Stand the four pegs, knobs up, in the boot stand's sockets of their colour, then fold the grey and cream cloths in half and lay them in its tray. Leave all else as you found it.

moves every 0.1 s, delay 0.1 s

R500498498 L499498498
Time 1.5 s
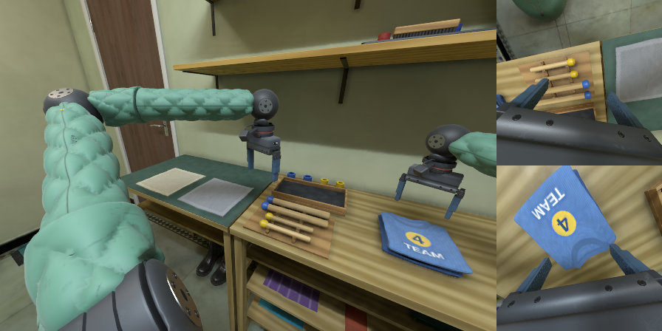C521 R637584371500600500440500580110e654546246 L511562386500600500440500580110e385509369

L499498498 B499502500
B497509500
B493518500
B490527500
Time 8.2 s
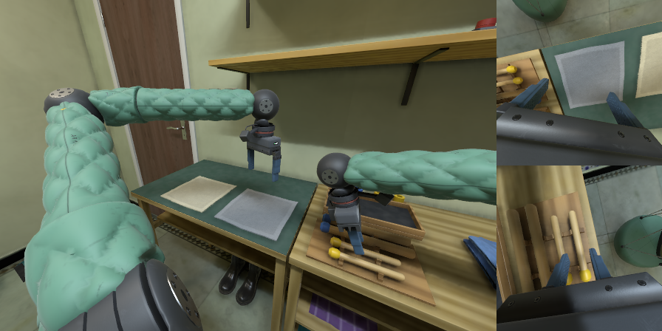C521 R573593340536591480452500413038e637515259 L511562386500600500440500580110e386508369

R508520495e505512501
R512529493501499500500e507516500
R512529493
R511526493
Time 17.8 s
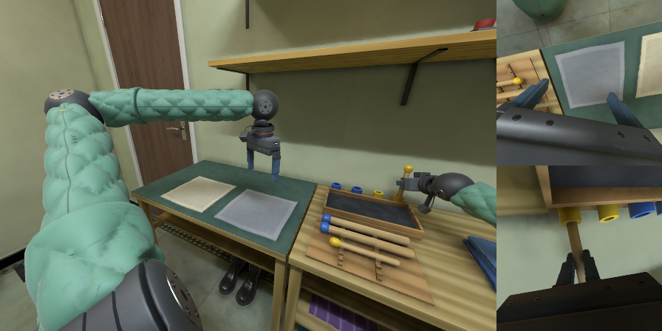C521 R659586418513540591401501514017e657571242 L511562387500600500440500580110e385509370

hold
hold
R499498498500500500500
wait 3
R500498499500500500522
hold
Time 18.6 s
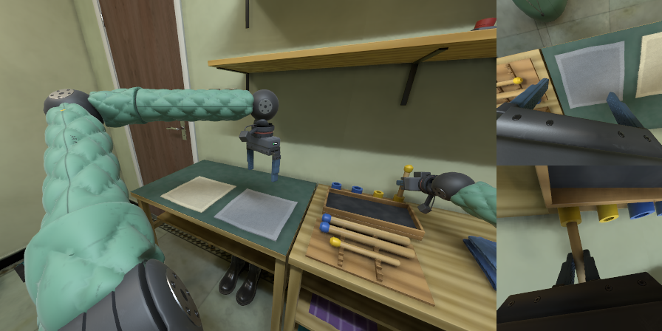C521 R659586418513540591401501514017e657571241 L511562386500600500440500580110e385509369

hold
R499498498
R499498496
R497498487500500501500
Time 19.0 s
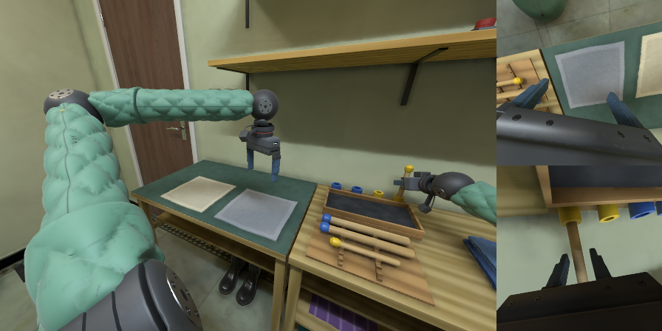C521 R659586418513540590401501514039e657571242 L511562386500600500440500580110e385509369

R495497475499499501500
R488494464497498499500
R481492458494496497500e513488474
R473494463490493495500e510477480
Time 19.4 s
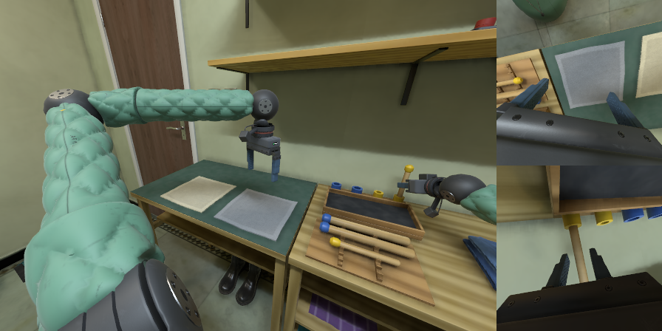C521 R657585409512542590401501513039e661571234 L511562386500600500440500580110e385509369

R468497471487491494500e505471492
R465501478485490493500
R465499480484490492500
R466499479484490492500
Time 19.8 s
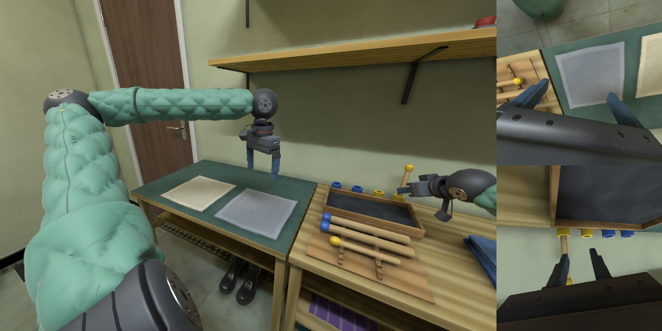C521 R645583397507555583401511501039e665560227 L511561387500600500440500580110e385509369

R466500479484490493500e495474509
R466500478484490493500
R467498479484490493500
R466500478484490493500
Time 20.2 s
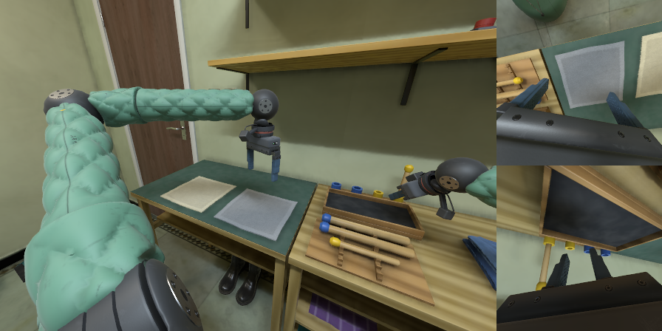C521 R631585389503572570403520484039e664549229 L511562387500600500440500580110e385509369

R467499479485490493500
R468499478485490492500e489479517
R467499477484490492500e488477517
R467498477484490493500e486477520
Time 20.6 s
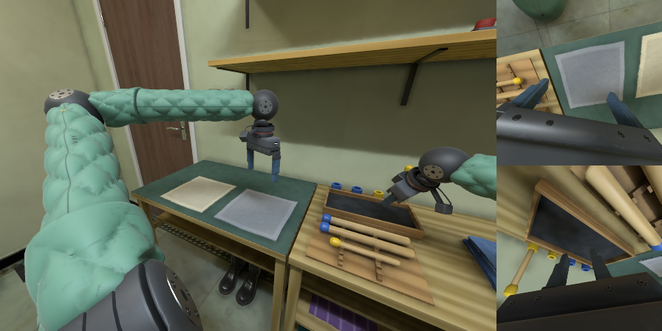C521 R618585380503585553409525466039e661541232 L511562386500600500440500580110e385509369

R467498478484490493500e486482521
R467498478484490493500e485484522
R469498478485491492500e484484522
R469498478485491492500e482483523
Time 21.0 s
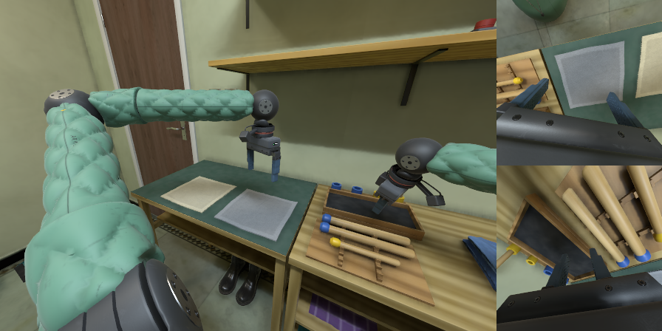C521 R605585372506594534418524448039e656531239 L511562386500600500440500580110e386509370

R469497477484490493500e481483524
R469497478484490493500
R469496478484490492500
R468497478485490492500
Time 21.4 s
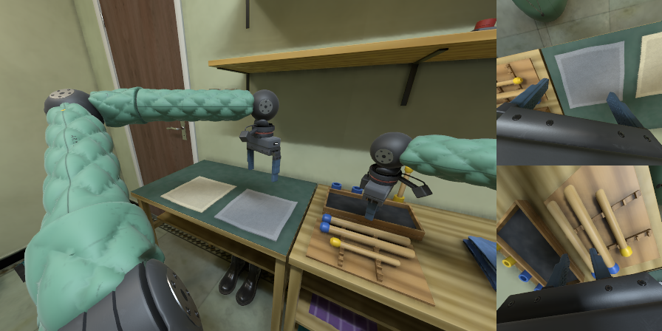C521 R593585363513598514429520433039e649523246 L511562386500600500440500580110e386509369

R470497478485491493500
R474501479485491493500e477490525
R480507482485490493500e477493525
R489513487486491493500
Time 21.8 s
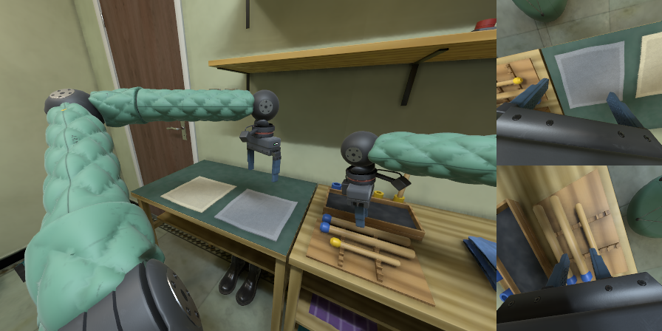C521 R580585354524597496441511420039e641517255 L511562386500600500440500580110e386509369

R497517491487492494500
R502516494490494495500
R502512495493496497500
R501506497
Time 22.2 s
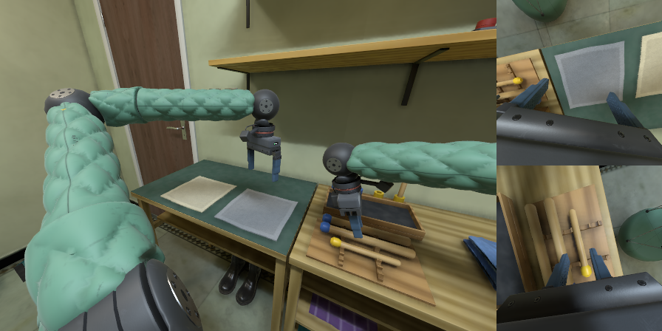C521 R578591351533593482451500413039e635517261 L511562386500600500440500580110e386509369

hold
hold
hold
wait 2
R500499499
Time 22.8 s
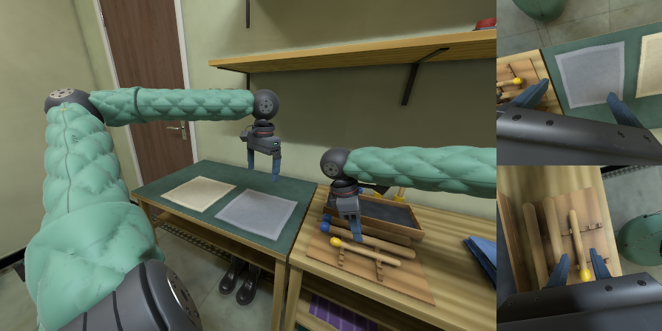C521 R578593350534592480452498412039e635517263 L511562386500600500440500580110e386509369

R501499499
hold
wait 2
R503509496
R508520494501500499500
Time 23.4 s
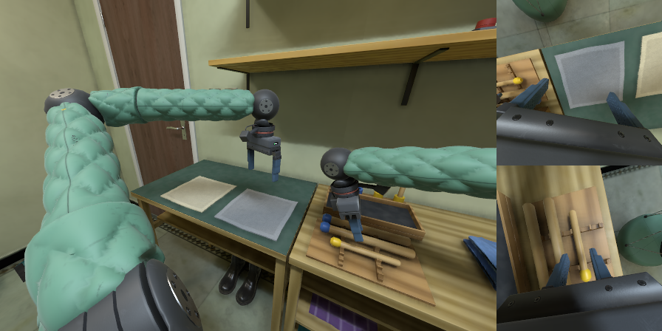C521 R579593350534592480452498412039e635517263 L511562386500600500440500580110e386509369

R512528492e505516502
R512528492501500499500e505514501
R510526492
R507520495
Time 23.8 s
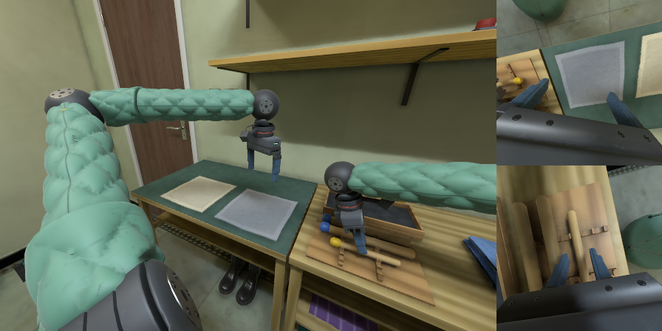C521 R583603348535591480452500412039e638522261 L511562386500600500440500580110e386509369

R504511497
R501503498500500499500
hold
R500498498500500500461
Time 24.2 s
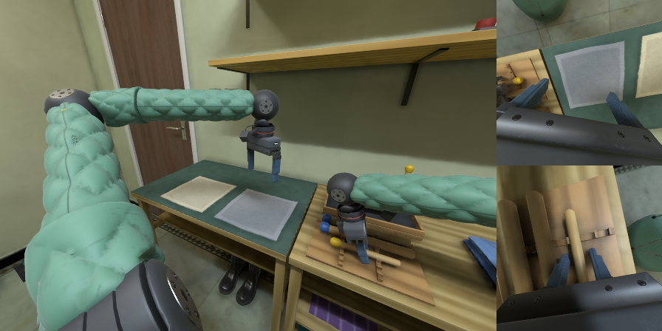C521 R585609347536591480452500412039e639525261 L511562386500600500440500580110e386509369

hold
hold
hold
hold
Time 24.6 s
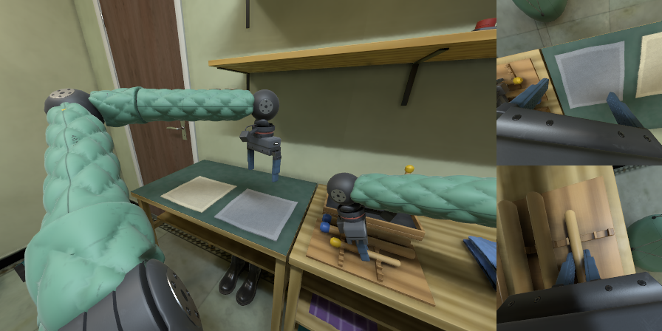C521 R585609347536591480452500412017e639525261 L511562386500600500440500580110e386509369

hold
R500493499
R500482500
R503471504503502501500
R508467511507504503500e503491492
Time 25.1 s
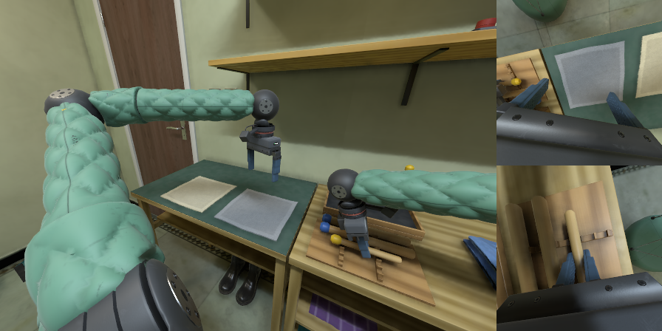C521 R585605347536591480452500412017e639524260 L511562386500600500440500580110e386509369

R514471517511507505500e507496489
R517480523514508507500e510504489
R518490525515509508500
R520491527515509508500
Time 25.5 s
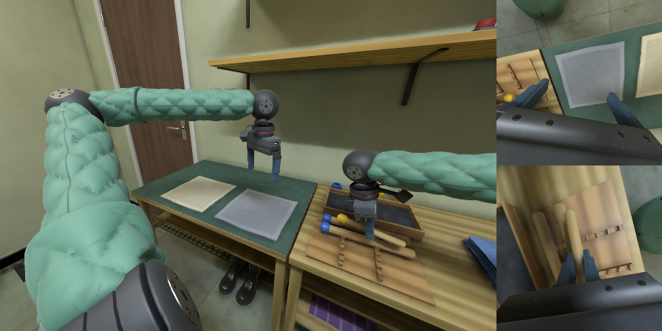C521 R591595355527596492443509418017e643521255 L511562386500600500440500580110e386509369

R520490527516510507500
R519489526516510507500
R519489526516509508500e509513493
R520489526516509508500e509514493
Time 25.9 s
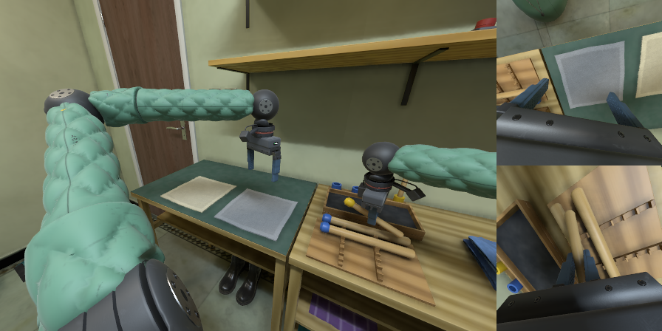C521 R599592367517598510431519430017e648526250 L511562386500600500440500580110e386509369

R520489527516509507500
R520490526516510507500
R521488527516510508500
R520488526516509508500e506518497
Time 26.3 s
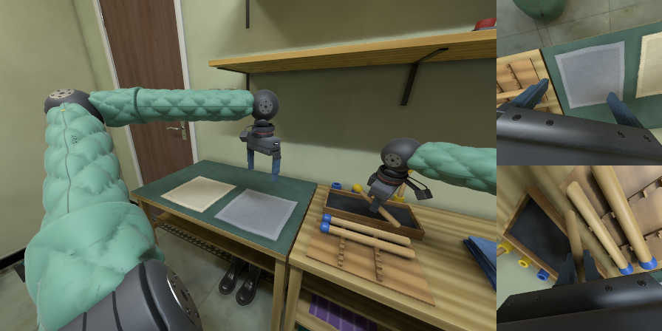C521 R607588378509595529420525445017e652531246 L511562386500600500440500580110e386509369

R520488527516509507500e504517500
R520487526516509507500e504518500
R521488526515510508500e503519502
R521488526516510508500e503520501
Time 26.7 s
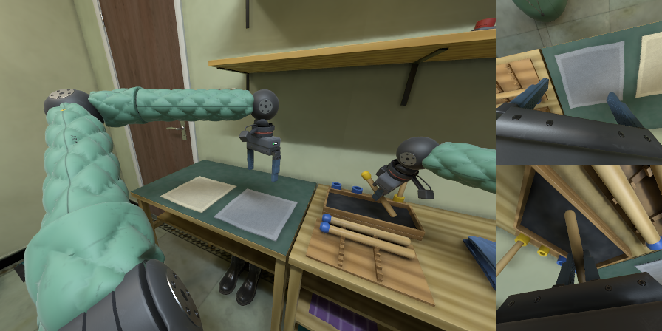C521 R616584390504587548411525462017e655537243 L511562386500600500440500580110e386509369

R521487527516510507500e501519504
R520488525516509507500e501518503
R520486525516509507500
R522486525516509508500
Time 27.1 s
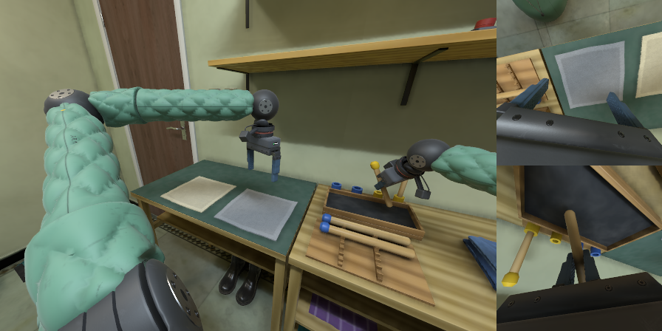C521 R624579401503575566405522480017e656543243 L511562386500600500440500580110e385509369

R522487526516510508500
R522487525516510507500
R521488525515509507500
R520490525515509507500e493521515
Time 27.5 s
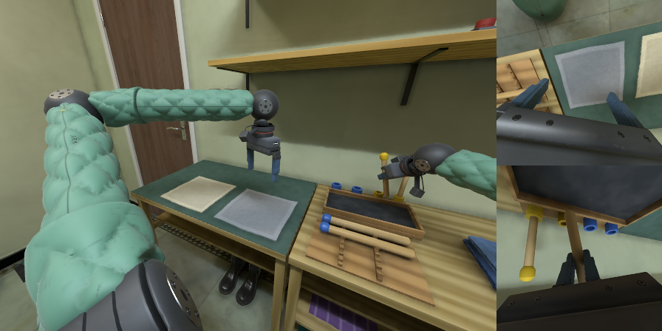C521 R633575412506560580401514497017e656550244 L511562386500600500440500580110e385509369

R519496524514509507500e492522515
R516502522512508505500
R513508518510506504500
R510509516508504503500
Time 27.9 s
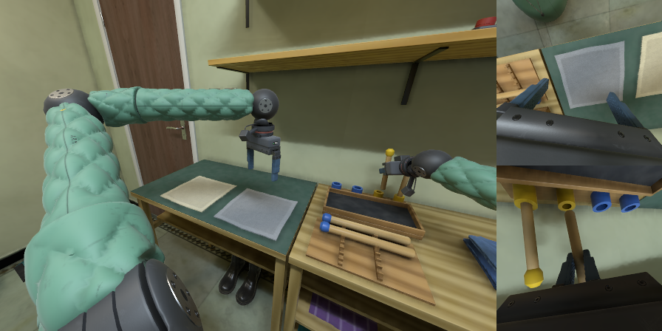C521 R641574422511546588401504510017e654557248 L511561386500600500440500580110e385509369

R508508510505503502500
R503502504503502501500
hold
hold
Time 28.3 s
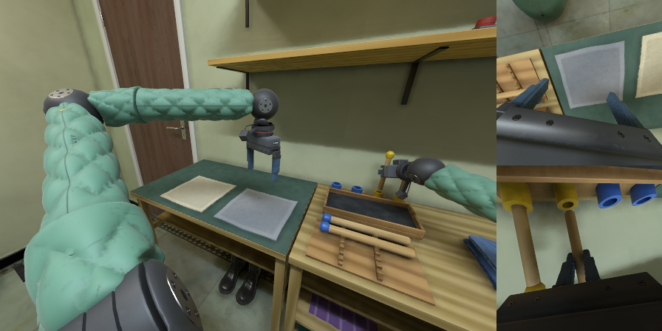C521 R643577426513541591401501514017e652564251 L511561386500600500440500580110e385509369

hold
hold
R499499499
R500501499
R500503499
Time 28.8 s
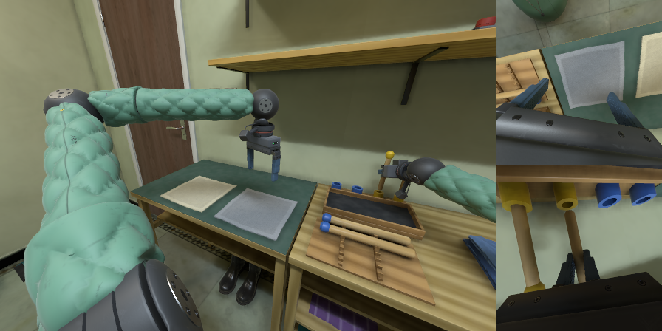C521 R643577426513541591401501514017e652565251 L511561386500600500440500580110e385509369

R500504499500500501500
R499504499
R499504498
R500504498
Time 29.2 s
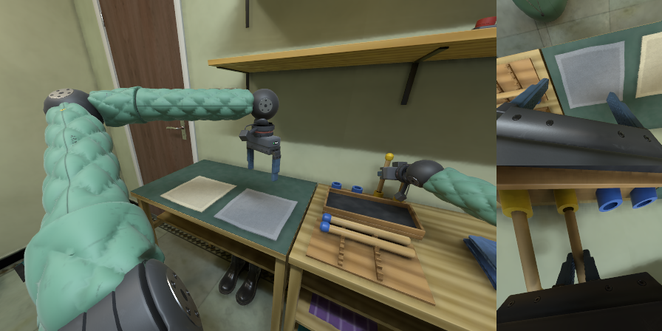C521 R643580426512541590401500514017e652566251 L511561386500600500440500580110e385509369

R500503498
R500504499
R499504499
R499504499e496503505
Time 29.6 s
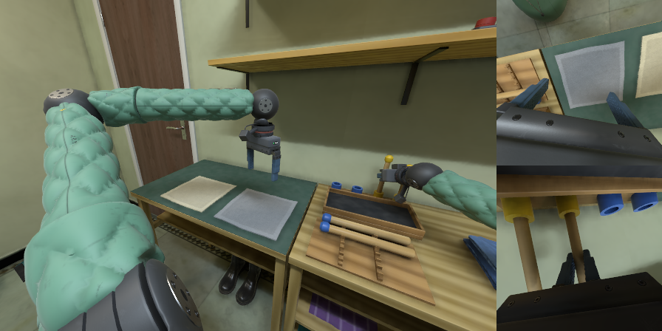C521 R643582426512541590401500514017e652568251 L511561386500600500440500580110e385509369

R499503498e497501504
R500504498
R500504499
R500503499
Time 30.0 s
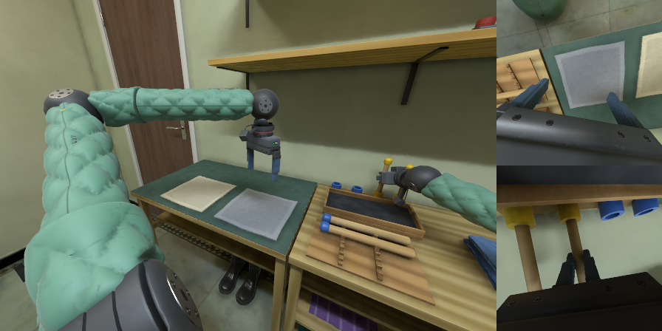C521 R643584426512541590401500514017e652568251 L511561386500600500440500580110e385509369

R499503498
R499504498
R500503499
R500503499
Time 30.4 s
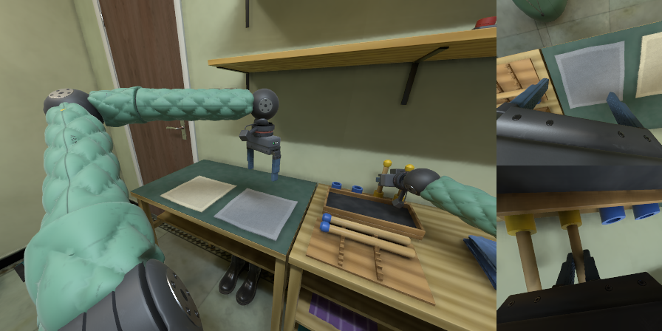C521 R643587426512541590401500514017e652570251 L511561386500600500440500580110e385509369

R499504498
R499504498
R500504499
R500504499
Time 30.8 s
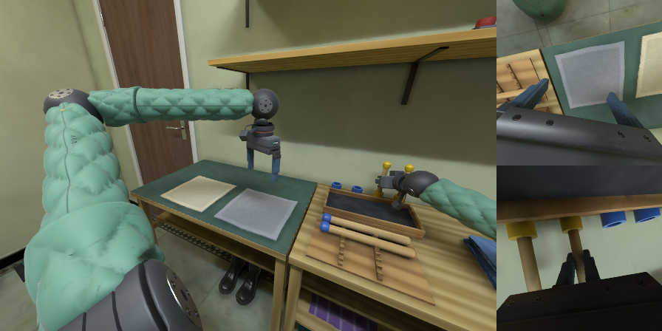C521 R643588426512540591401500514017e652571251 L511561386500600500440500580110e385509369

hold
R500499499500500500500
hold
hold
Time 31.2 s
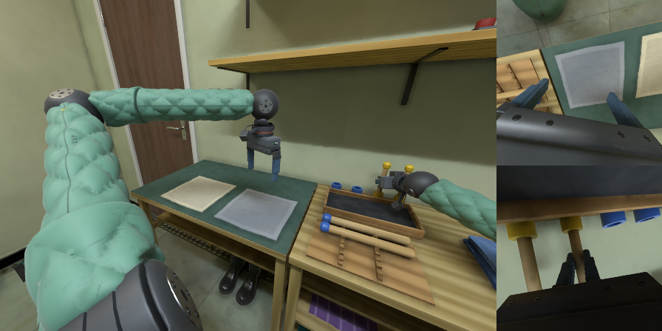C521 R643588426512540591401500514017e652572251 L511561387500600500440500580110e386509369

hold
R500499499500500500500
hold
R500499499500500500530
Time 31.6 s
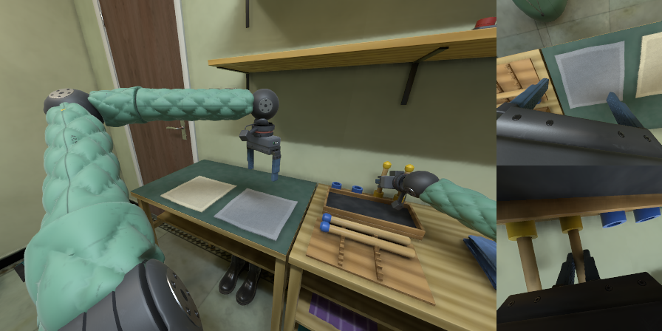C521 R643588426512541591401500514017e652571251 L511561386500600500440500580110e386509369

hold
hold
hold
R498497496
